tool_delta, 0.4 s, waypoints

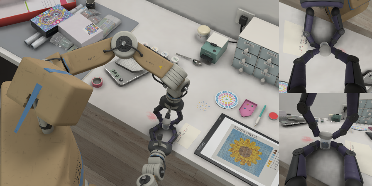R 123 1489 1057, 24 12 96, 97 0 -24, 24, tips 0 -22 146, 0 20 146. L 124 1457 1063, -12 99 0, -97 -11 23, 29, tips 0 22 145, 0 -23 145. Camera 1501, 1 77 64, 100 -1 0

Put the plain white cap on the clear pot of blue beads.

R500500500500499500485t500511496i500486494 L500500501501500519485t500486495i500522492
